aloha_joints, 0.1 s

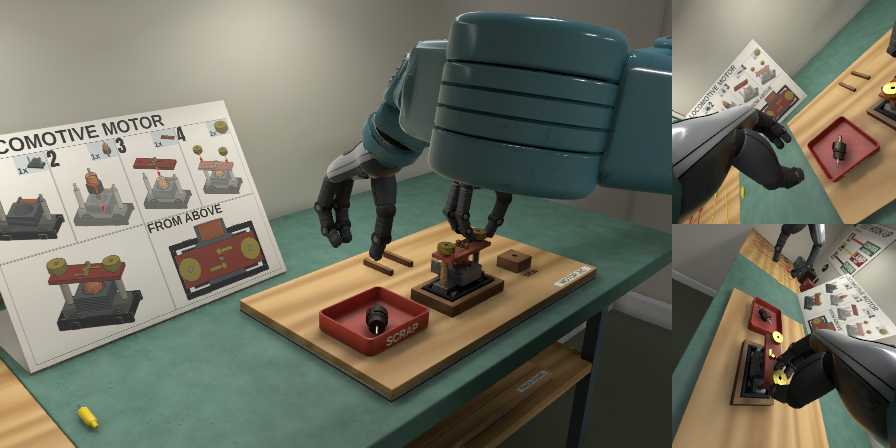R joints 94 32 -94 103 71 -51 25, 505 -31 111, -1 -1 -100, 61 79 -1, 17, tips 15 31 124, 24 63 124, 6 62 124. L joints 115 56 -110 113 66 -58 58, 536 232 171, 0 0 -100, -99 15 0, 42, tips 15 -18 124, 24 -75 125, 7 -75 125. Torso joints 296. Base. Camera 114 822 472, 57 -74 -36, -79 -61 1
[2.009, 0.972, -1.911, 1.976, 1.155, -1.017, 1.005, 0.44, 0.015, -0.018, 0.124, 0.024, -0.075, 0.125, 0.007, -0.075, 0.125, 1.633, 0.555, -1.634, 1.796, 1.234, -0.892, 0.435, 0.18, 0.015, 0.031, 0.124, 0.024, 0.063, 0.124, 0.006, 0.062, 0.124, 0.296, 0.000, 0.000, 0.000]

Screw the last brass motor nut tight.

[2.008, 0.971, -1.912, 1.974, 1.155, -1.015, 1.004, 0.44, 0.015, -0.019, 0.124, 0.024, -0.075, 0.125, 0.007, -0.076, 0.125, 1.619, 0.506, -1.628, 1.884, 0.935, -1.110, 1.008, 0.02, 0.017, 0.046, 0.119, 0.023, 0.055, 0.122, 0.006, 0.057, 0.122, 0.296, 0.000, 0.000, 0.000]
